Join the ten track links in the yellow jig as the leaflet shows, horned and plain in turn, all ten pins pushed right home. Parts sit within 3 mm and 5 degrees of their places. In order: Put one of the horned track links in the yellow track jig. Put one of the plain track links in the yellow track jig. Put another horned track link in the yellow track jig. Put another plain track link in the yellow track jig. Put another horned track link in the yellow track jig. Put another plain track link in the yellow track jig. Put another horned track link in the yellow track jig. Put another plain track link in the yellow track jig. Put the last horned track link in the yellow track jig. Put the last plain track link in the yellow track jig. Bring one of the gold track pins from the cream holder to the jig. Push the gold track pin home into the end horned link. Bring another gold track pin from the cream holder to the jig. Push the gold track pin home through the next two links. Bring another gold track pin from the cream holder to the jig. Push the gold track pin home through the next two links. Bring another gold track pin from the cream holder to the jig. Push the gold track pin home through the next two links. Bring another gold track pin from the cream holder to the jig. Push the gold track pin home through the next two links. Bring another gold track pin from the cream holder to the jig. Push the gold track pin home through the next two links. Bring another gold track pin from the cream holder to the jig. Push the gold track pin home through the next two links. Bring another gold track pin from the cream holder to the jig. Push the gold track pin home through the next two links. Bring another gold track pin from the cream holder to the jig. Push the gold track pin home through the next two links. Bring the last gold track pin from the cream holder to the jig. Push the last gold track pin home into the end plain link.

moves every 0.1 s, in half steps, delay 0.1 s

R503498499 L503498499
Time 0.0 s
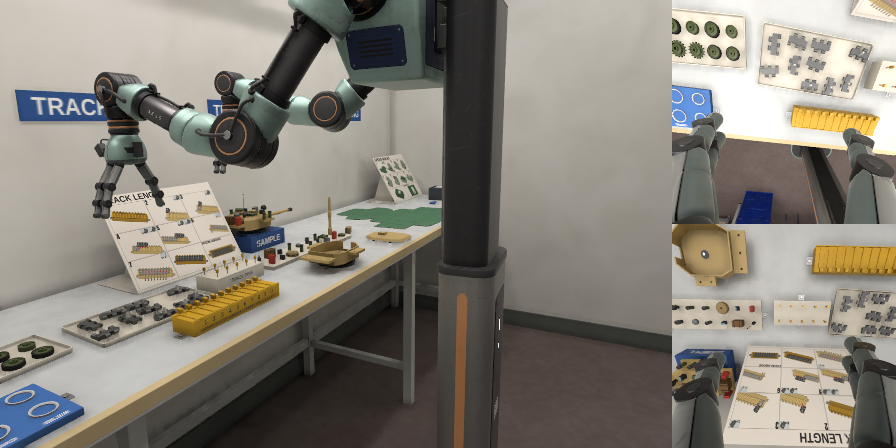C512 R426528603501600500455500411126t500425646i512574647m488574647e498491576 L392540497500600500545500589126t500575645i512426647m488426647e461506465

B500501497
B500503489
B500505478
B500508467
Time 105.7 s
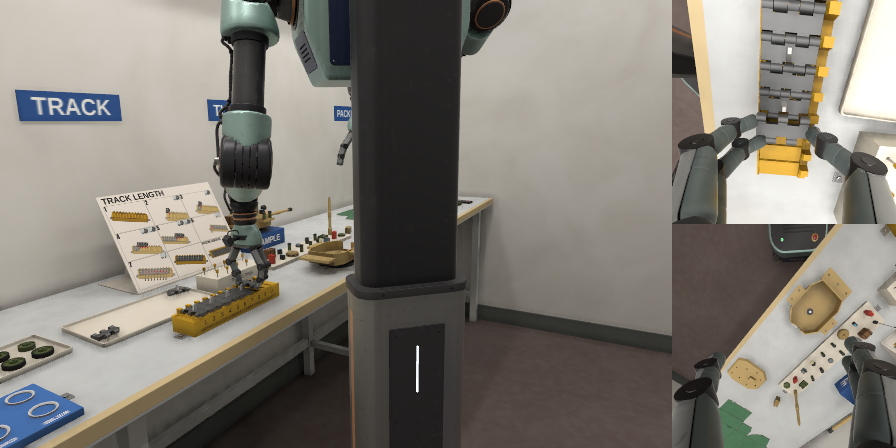C512 R520528641500600499403500477126t500425646i512574647m488574647e546491569 L442597543500600497412501548046t500532645i512465647m488473645e459517470

L501502498
L506500497
L505500496
L501502498
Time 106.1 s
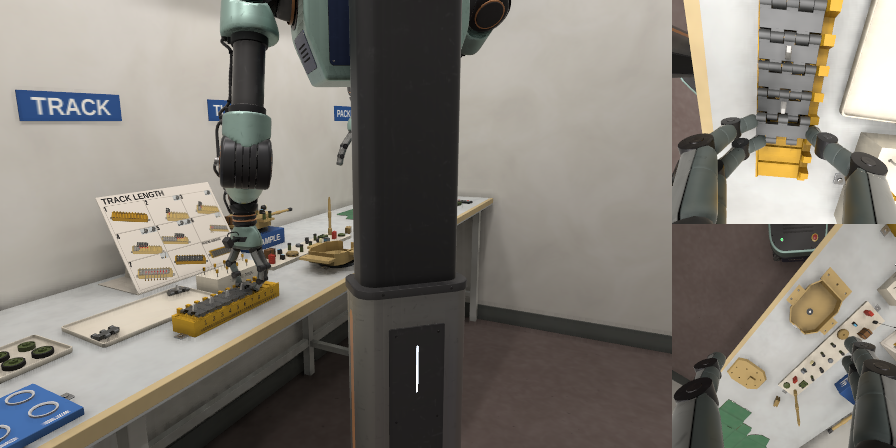C512 R520528641500600499403500477126t500425646i512574647m488574647e546491569 L442598543500600497412501548046t500532645i512465647m488473645e459517469

L500506500
L500506500
hold
hold
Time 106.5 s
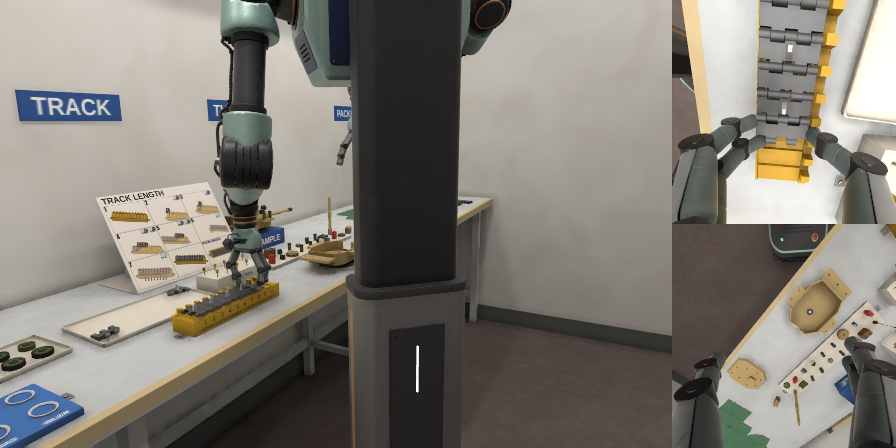C512 R520528641500600499403500477126t500425646i512574647m488574647e546491569 L441599543500600497412501548046t500532645i512465647m488473645e459517470

L503500499
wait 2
Lt500495499i500507499m500502500
Lt500499500i500501500m500501500
Lt500502500i500499500m500498500
Lt500503500i500497500m500497500
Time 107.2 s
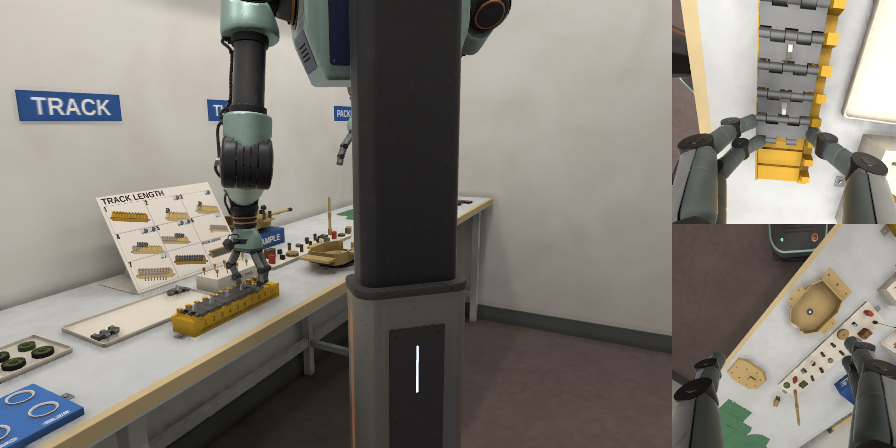C512 R520528641500600499403500477126t500425646i512574647m488574647e546491569 L442599542500600497412501548048t500533645i512463647m488473646e459517470

Lt500504500i500497500m500496500
Lt500507500i500495500m500491500
Lt500507501i500497500
L500500500t500507501i500501500m500493501
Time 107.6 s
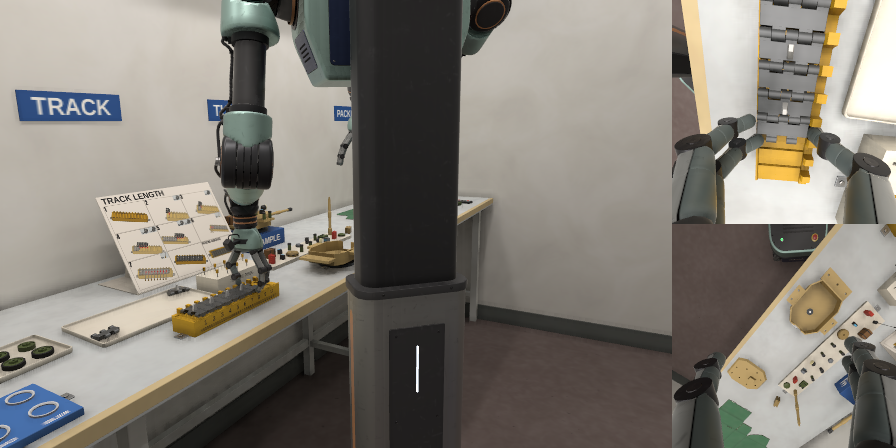C512 R520528641500600499403500477126t500425646i512574647m488574647e546491569 L442599542500600497412501548059t500538645i512459647m488465646e459517470

Lt500505500
Lt500504500
L501486498m500499500
L501466498t500500499
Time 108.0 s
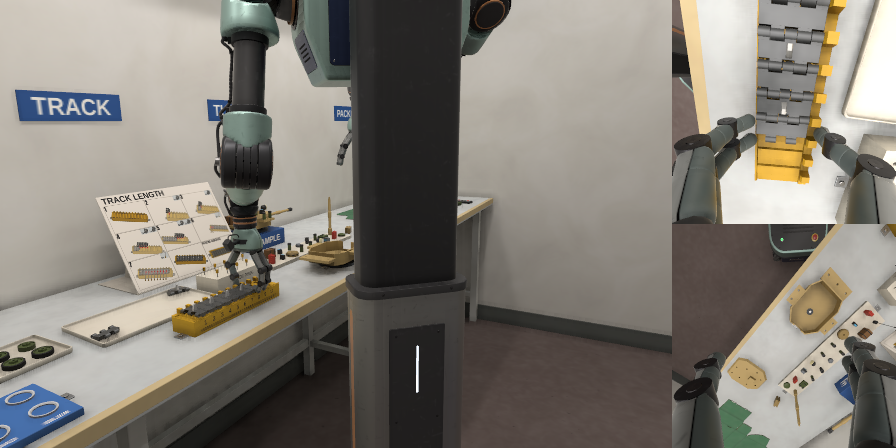C512 R520528641500600499403500477126t500425646i512574647m488574647e546491569 L441599543500600497412501548064t500543646i512461647m488462647e459517470

L481454505499486502500t500498500
L446456517500464504500t500497500
L411470530500442504500
L393488538500430504500
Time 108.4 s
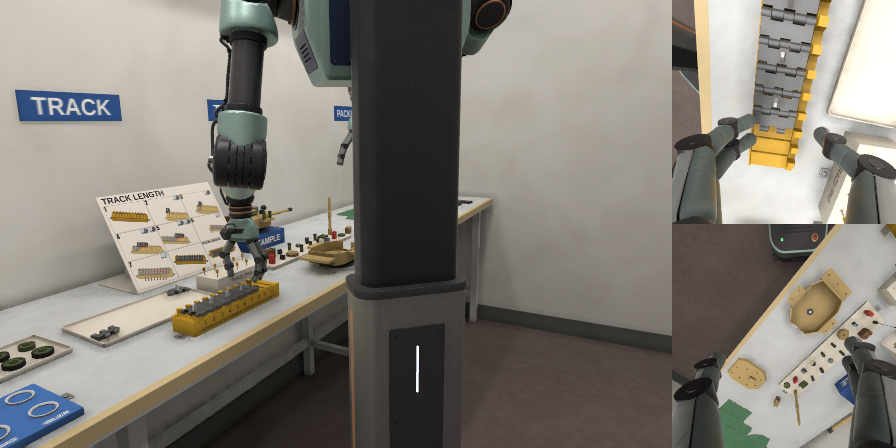C512 R521528641500600499403500477126t500425646i512574647m488574647e546491569 L432590546498600497404499527062t500540645i512461647m488462646e449516472

L382498541500424504500
L385502540501422505500
L385500540501422505500
L389500537501424505500
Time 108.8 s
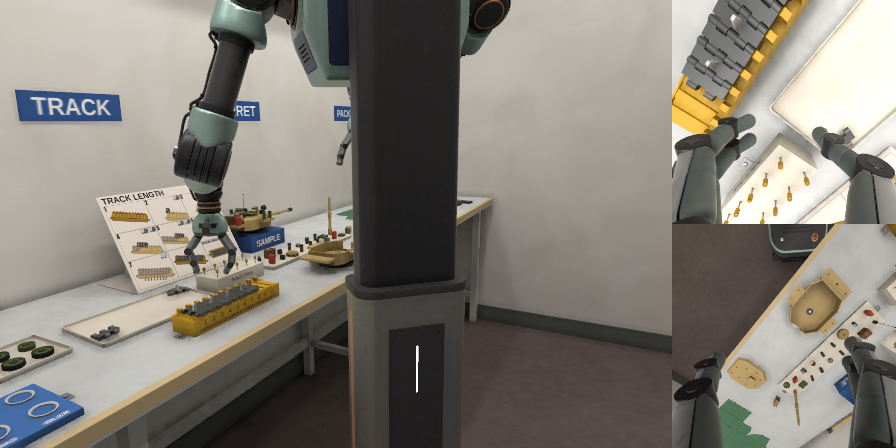C512 R520528641500600499403500477126t500425646i512574647m488574647e546491569 L410591554497600496403496478062t500540646i512461647m488462646e432513483

L391504537502426508500
L394514536502428508500
L424526528501446505500
L460534514501472503500
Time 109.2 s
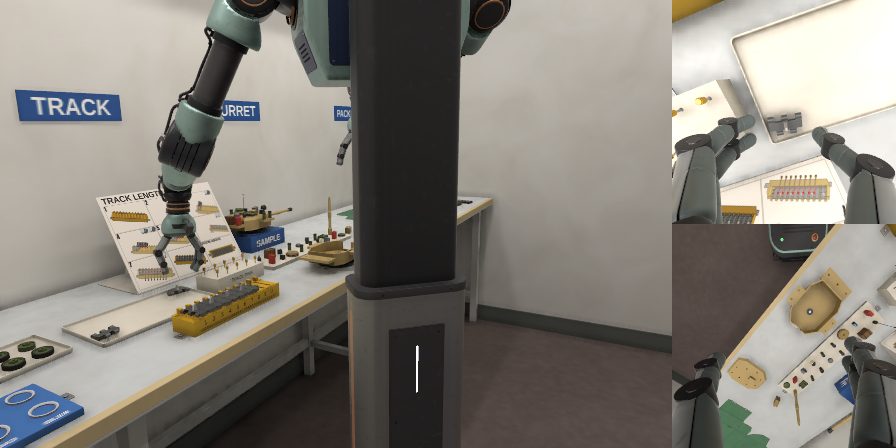C512 R520528641500600499403500477126t500425646i512574647m488574647e546491569 L387593562496600495427493432062t500540646i512461647m488462646e424509499

L492530502501490503500
L501512498
hold
hold
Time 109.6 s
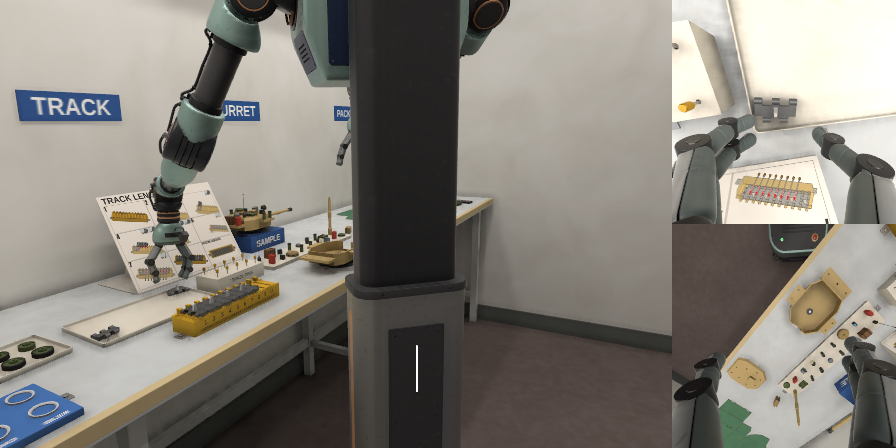C512 R520528641500600499403500477126t500425646i512574647m488574647e546491569 L384598563495600495433493426062t500540646i512461647m488462646e424508503

hold
hold
hold
hold
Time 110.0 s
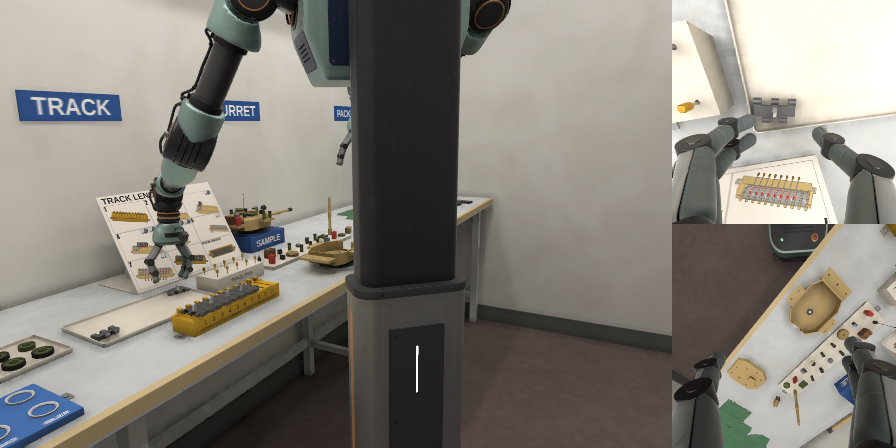C512 R520528641500600499403500477126t500425646i512574647m488574647e546491569 L384598563495600495433493426062t500540646i512461647m488462646e424508503

hold
hold
hold
hold
hold
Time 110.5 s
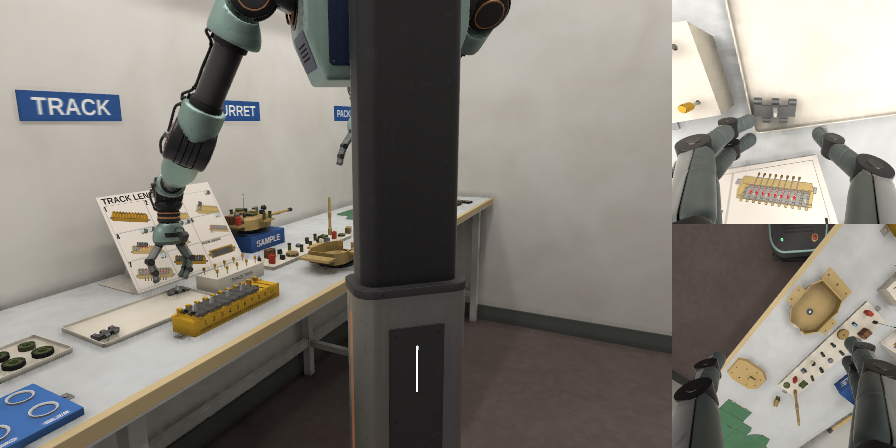C512 R520528641500600499403500477126t500425646i512574647m488574647e546491569 L384598563495600495433493427062t500540646i512461647m488462646e424508503

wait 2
L502510497
L502524497501500498500
L501528498
L501522498
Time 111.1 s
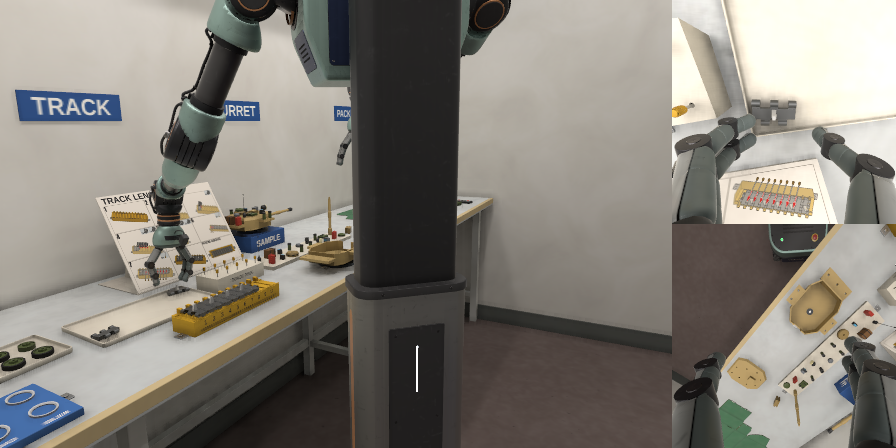C512 R520528641500600499403500477126t500425646i512574647m488574647e546491569 L384603563496600495433494426062t500540646i512461647m488462646e425508506

L499512495
L495502493
L490500485
L488502481
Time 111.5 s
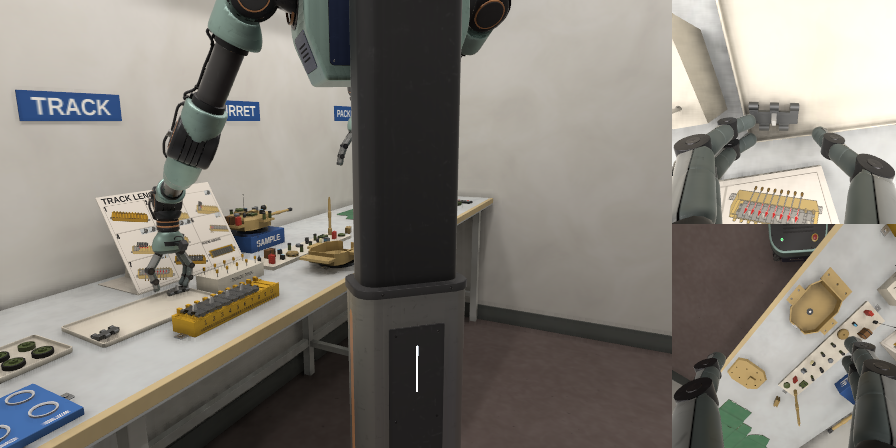C512 R520528641500600499403500477126t500425646i512574647m488574647e546491569 L383604562496600496432494427062t500540646i512461646m488462646e424507506

L487502479
L489500480
L494498487
L500496493i500503500
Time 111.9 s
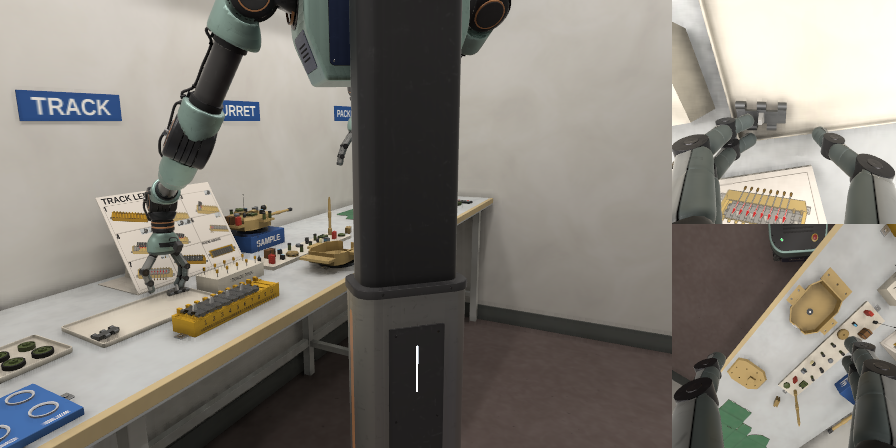C512 R520528641500600499403500477126t500425646i512574647m488574647e546491569 L381604559496600496433494426063t500540646i512459646m488462646e423507504

L517494498505500496500
L531492502509500492500i500503500
L527492502508500493500i500501500
Li500499500
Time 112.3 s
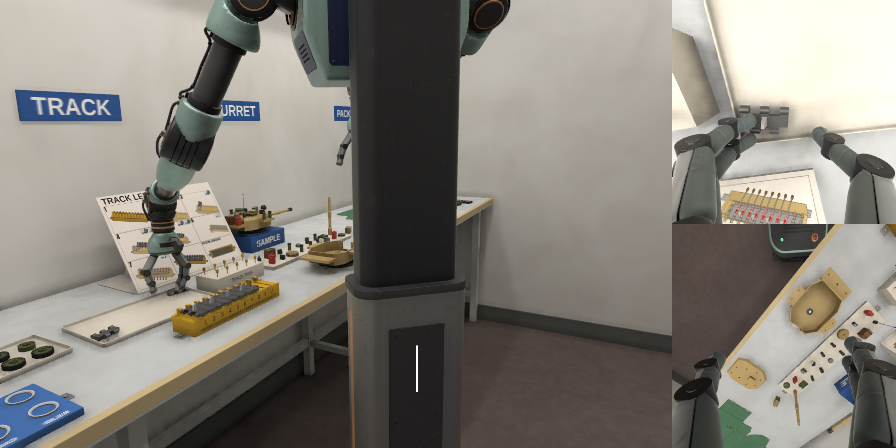C512 R520528641500600499403500477126t500425646i512574647m488574647e546491569 L384603560500600500432500426061t500540646i512462647m488462646e423508500

L505496499i500499500
hold
L503498499
hold
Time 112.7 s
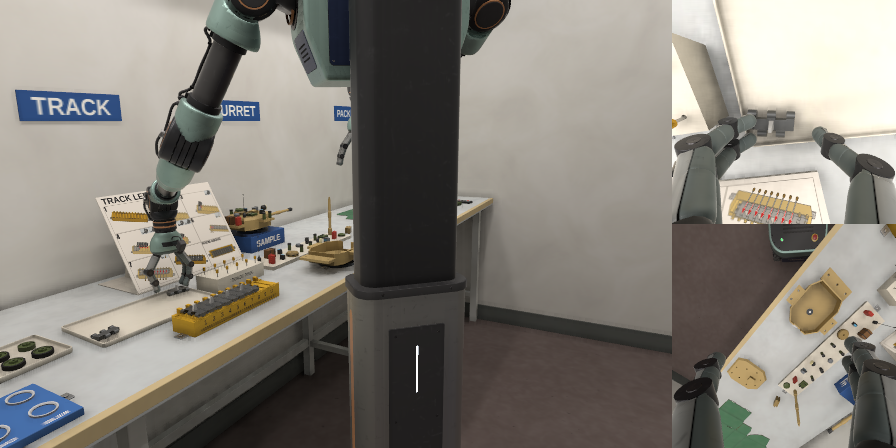C512 R520528641500600499403500477126t500425646i512574647m488574647e546491569 L385603560500600500432500426061t500540646i512462646m488462646e423508500

hold
hold
L502474497
L502450501
